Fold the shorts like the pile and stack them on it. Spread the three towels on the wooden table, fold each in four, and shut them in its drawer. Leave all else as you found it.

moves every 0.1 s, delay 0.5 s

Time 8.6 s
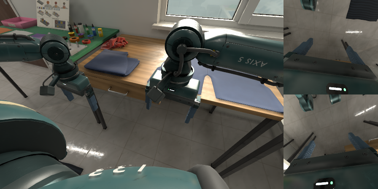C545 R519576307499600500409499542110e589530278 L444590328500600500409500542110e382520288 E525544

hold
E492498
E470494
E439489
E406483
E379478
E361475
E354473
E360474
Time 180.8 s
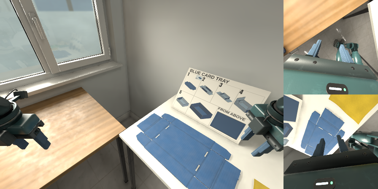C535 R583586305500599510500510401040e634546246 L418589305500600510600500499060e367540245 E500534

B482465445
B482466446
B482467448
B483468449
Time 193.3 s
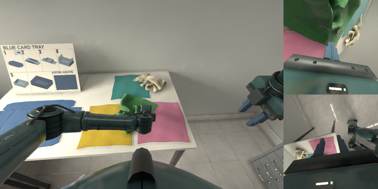C545 R583582306500599510500510401040e634542247 L508634351511566574509425566000e430579300 E500545

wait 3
L500487500500500500514
L500473500500500500530e495486507
L499466500
L500466500500501501519
L500474500500506505500
L500484500499510509500
L500489500499511510500
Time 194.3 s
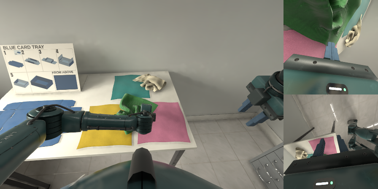C545 R583582306500599510500510401040e634542247 L508632350511566574509425565004e430578300 E500545

L500490500499512510503
L499490500499512511500
L499491499499512511500
L499492499499512511500
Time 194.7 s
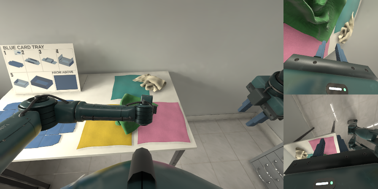C545 R583582306500599510500510401040e634542247 L508619350512567574515425565032e428571303 E500545

L499492500498512510503
L498492500498512510500e498482504
L498493499499512511500e499482504
L497494499499512511500e498484503
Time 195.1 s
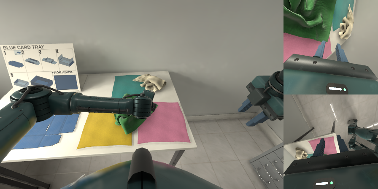C545 R583582306500599510500510401040e634542247 L508614350513570571538431561035e426564306 E500545

L497495499499512510503e499484503
L497494500499512510500e498486502
L497495500498512511500e500486502
L496496500498512511500
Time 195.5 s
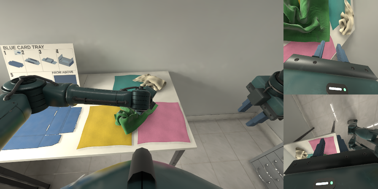C545 R583582306500599510500510401040e634542247 L507610350514573566559440554038e425557308 E500545

L496496500499512511503
L495496500499512510500
L495497499499512510500
L495498499499512511500
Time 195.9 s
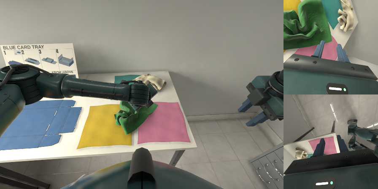C545 R583582306500600510500510400040e634542247 L506608350514577563577452542041e425550309 E500545

L495498500499512511504
L495499500499511510500
L494499500499511510500
L494499500499512511500
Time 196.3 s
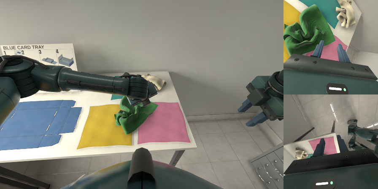C545 R583582306500599510500510401040e634542247 L504606350512580559590467527044e424544309 E500545

L494499500499512511500
L495500500499509508500
L497500500499506505505
L498500500499503503500
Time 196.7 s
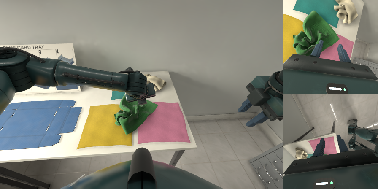C545 R583582306500599510500510401040e634542247 L501605350509583555598482510048e424540310 E500545

L499500500500501501497
hold
hold
hold
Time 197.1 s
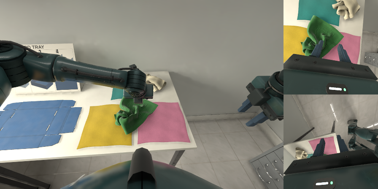C545 R583582306500599510500510401040e634542247 L499605350506585553600497493048e425536310 E500545

hold
L501501500499496498500
L503501501498492496500
L504501501497489494500
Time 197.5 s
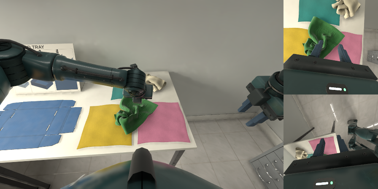C545 R583582306500599510500510401040e634542247 L498605350505585552600500490050e425536310 E500545

L505502502497487493500
L505503502497486492500
L505503502497485492500
L505503502497485492500
L505503502497486492500
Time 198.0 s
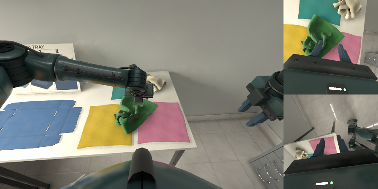C545 R583582306500599510500510401040e634542247 L499605350505586551600496499050e425537310 E500545

L504503502497486492500
L504504502497486492500e505503501
L505504503497486492500e506504501
L505503503497486492500
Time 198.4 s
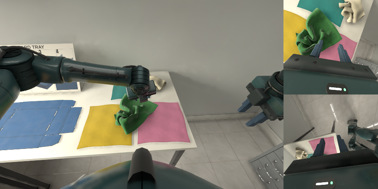C545 R583582306500599510500510401040e634542247 L501607351504588548596484521050e427540310 E500545

L504504502497486492500
L504504503497485493500
L505504503497486493500
L504505503497486492500
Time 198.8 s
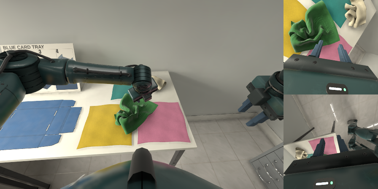C545 R583582306500599510500510401040e634542247 L503608352505589545587474542050e429542311 E500545

L504505503497486492500
L504504504497486492500
L505504503497486492500
L504504503497485492503
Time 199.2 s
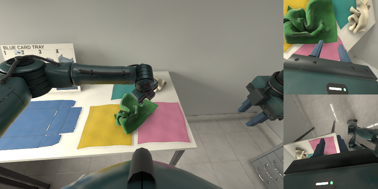C545 R583582306500599510500510401040e634542247 L505610353505591542572467562050e431546311 E500545

L504505503497485493500
L504505504497485494494
L504506504497485494500
L503506504497485494500
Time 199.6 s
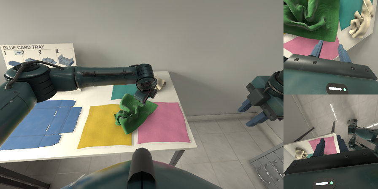C545 R583582306500599510500510401040e634542247 L507612355508592539552463577050e432550310 E500545

L503506504497485494500
L504507504497486493500
L504507505497485493500
L504507505497485494496e506505499
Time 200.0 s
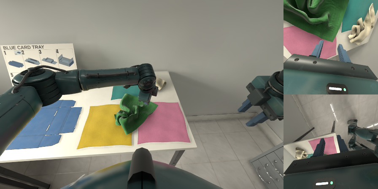C545 R583582306500599510500510401040e634542247 L509614356509593536529463588047e434554310 E500545

L504507504497485494500e507503500
L503507504497485494495
L503507505497485494500
L504508505497485493500
